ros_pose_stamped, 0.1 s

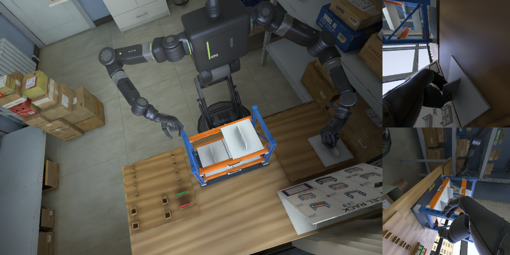R 340 -362 175, 77 0 -64, 0 100 0, 32, tips 15 23 124, 24 70 126, 6 70 125, -10 40 66, -21 39 59. L 615 341 42, 76 0 -64, 1 100 0, 0, tips 15 -41 125, 24 -55 125, 6 -55 125, -10 -40 64, -22 -39 58. Base. Camera 811 -237 1069, -47 -4 -88, 28 94 -19
right_pose: {position: {x: 0.3403, y: -0.3619, z: 0.1746}, orientation: {x: -0.001, y: 0.906, z: 0.002, w: 0.424}}
right_gripper: {position: 0.0315}
right_thumb: {thumb_x: 0.0148, thumb_y: 0.0233, thumb_z: 0.1245}
right_index: {index_x: 0.0238, index_y: 0.0700, index_z: 0.1256}
right_middle: {middle_x: 0.0062, middle_y: 0.0697, middle_z: 0.1252}
right_ring: {ring_x: -0.0102, ring_y: 0.0405, ring_z: 0.0657}
right_little: {little_x: -0.0211, little_y: 0.0387, little_z: 0.0595}
left_pose: {position: {x: 0.6147, y: 0.3405, z: 0.0419}, orientation: {x: 0.005, y: 0.907, z: 0.000, w: 0.421}}
left_gripper: {position: 0.0000}
left_thumb: {thumb_x: 0.0154, thumb_y: -0.0405, thumb_z: 0.1245}
left_index: {index_x: 0.0237, index_y: -0.0551, index_z: 0.1252}
left_middle: {middle_x: 0.0065, middle_y: -0.0551, middle_z: 0.1249}
left_ring: {ring_x: -0.0099, ring_y: -0.0403, ring_z: 0.0640}
left_little: {little_x: -0.0216, little_y: -0.0392, little_z: 0.0577}
base: {forward: 0.0000, left: 0.0000, turn_left: 0.000}

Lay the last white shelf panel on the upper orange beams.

right_pose: {position: {x: 0.3401, y: -0.3618, z: 0.1747}, orientation: {x: -0.001, y: 0.906, z: 0.002, w: 0.424}}
right_thumb: {thumb_x: 0.0147, thumb_y: 0.0231, thumb_z: 0.1245}
right_index: {index_x: 0.0238, index_y: 0.0702, index_z: 0.1256}
right_ring: {ring_x: -0.0103, ring_y: 0.0404, ring_z: 0.0659}
right_little: {little_x: -0.0212, little_y: 0.0391, little_z: 0.0588}
left_pose: {position: {x: 0.6148, y: 0.3404, z: 0.0425}, orientation: {x: 0.005, y: 0.907, z: 0.000, w: 0.421}}
left_thumb: {thumb_x: 0.0164, thumb_y: -0.0571, thumb_z: 0.1178}
left_index: {index_x: 0.0218, index_y: -0.0480, index_z: 0.1221}
left_middle: {middle_x: 0.0061, middle_y: -0.0478, middle_z: 0.1220}
left_ring: {ring_x: -0.0099, ring_y: -0.0403, ring_z: 0.0611}
left_little: {little_x: -0.0210, little_y: -0.0391, little_z: 0.0566}
base: {forward: 0.0000, left: -0.0001, turn_left: 0.000}
